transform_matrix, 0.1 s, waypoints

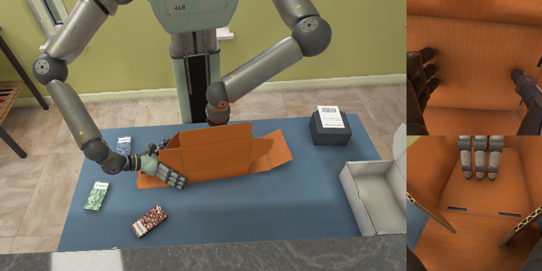R 432 -141 24, -14 91 -38, 99 17 4, 126, tips 0 -102 125, 23 104 127, 0 103 128, -23 103 128. L 431 7 19, 0 -1 -100, 1 100 -1, 101, tips 0 60 145, 23 -58 146, 0 -58 146, -23 -58 147. Base. Camera 1023 -93 858, -64 5 -77, 15 99 -6
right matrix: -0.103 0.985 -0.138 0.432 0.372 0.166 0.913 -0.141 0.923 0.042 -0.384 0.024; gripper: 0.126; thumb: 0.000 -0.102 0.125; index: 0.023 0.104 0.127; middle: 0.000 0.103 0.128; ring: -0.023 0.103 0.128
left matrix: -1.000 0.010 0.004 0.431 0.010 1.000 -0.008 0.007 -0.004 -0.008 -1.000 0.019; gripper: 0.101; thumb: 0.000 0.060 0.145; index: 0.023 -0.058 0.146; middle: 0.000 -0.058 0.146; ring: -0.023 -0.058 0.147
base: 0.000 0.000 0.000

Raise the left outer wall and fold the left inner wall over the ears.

right matrix: -0.145 0.958 -0.248 0.458 0.355 0.285 0.890 -0.149 0.924 0.041 -0.381 0.024; thumb: 0.000 -0.103 0.125; index: 0.023 0.105 0.127; middle: 0.000 0.103 0.129; ring: -0.023 0.103 0.129
left matrix: -1.000 0.008 -0.006 0.431 0.008 1.000 -0.020 0.007 0.006 -0.020 -1.000 0.003; gripper: 0.086; thumb: 0.000 0.049 0.146; index: 0.023 -0.058 0.147; middle: 0.000 -0.058 0.147; ring: -0.023 -0.058 0.148
base: 0.000 0.000 0.001
